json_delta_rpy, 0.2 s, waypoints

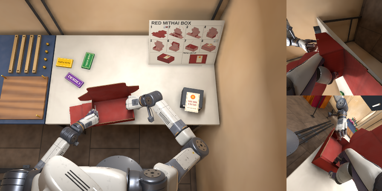R 467 -134 862, 14 4 -99, -9 100 3, 9, tips 15 29 124, 17 61 124, 6 44 62, -10 42 58, -22 41 52. L 450 101 841, 84 9 -54, -5 99 9, 0, tips 15 -41 124, 17 -52 125, 7 -45 63, -10 -43 56, -22 -42 51. Base. Camera 131 -194 2188, 29 0 -96, 0 -100 0

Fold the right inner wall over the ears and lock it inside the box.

{"right": {"position": {"x": 0.8, "y": 8.9, "z": 23.4}, "rotation": {"roll": -0.2, "pitch": 0.1, "yaw": 0.0}, "grip": 0.08, "thumb": {"thumb_x": -1.0, "thumb_y": 3.1, "thumb_z": 1.0}, "index": {"index_x": -2.0, "index_y": 5.3, "index_z": 1.8}, "middle": {"middle_x": 0.0, "middle_y": -1.0, "middle_z": 13.0}, "ring": {"ring_x": 0.0, "ring_y": -2.0, "ring_z": 8.0}, "little": {"little_x": 1.0, "little_y": -1.0, "little_z": 7.0}}, "left": {"position": {"x": 0.2, "y": 0.9, "z": -3.8}, "rotation": {"roll": 0.8, "pitch": -1.5, "yaw": -0.3}, "thumb": {"thumb_x": 0.1, "thumb_y": 3.8, "thumb_z": 0.2}, "index": {"index_x": 0.1, "index_y": -3.0, "index_z": 0.0}, "ring": {"ring_x": -0.1, "ring_y": -0.2, "ring_z": -0.1}, "little": {"little_x": 0.4, "little_y": 0.0, "little_z": -0.1}}}
